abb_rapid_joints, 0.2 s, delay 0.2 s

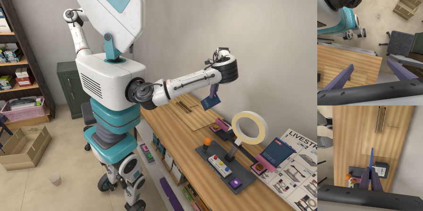R joints 125 45 -123 78 -69 92 -44, 519 -358 288, -2 -8 -100, 94 -35 1, 8. L joints -11 135 45 100 -40 104 -141, 340 282 472, 0 0 -100, 0 100 0, 128. Torso joints 399. Base. Camera -313 -591 720, 65 52 -56, 66 -75 6
T_ROB_R: MoveAbsJ [124.7,45.0,-123.3,77.7,-68.9,91.6,-44.4], vmax, fine, tool0;
T_ROB_R: g_MoveTo 8.2;
T_ROB_L: MoveAbsJ [-11.0,134.5,45.0,99.7,-40.4,103.8,-141.1], vmax, fine, tool0;
T_ROB_L: g_MoveTo 128.0;
Set_torso [399.2];
Set_base [0.0,0.0,0.0];

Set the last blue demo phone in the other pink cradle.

T_ROB_R: MoveAbsJ [132.2,43.3,-128.1,78.9,-76.4,106.4,-46.5], vmax, fine, tool0;
T_ROB_R: g_MoveTo 0.0;
T_ROB_L: MoveAbsJ [-11.0,134.5,45.0,99.9,-40.4,103.7,-141.1], vmax, fine, tool0;
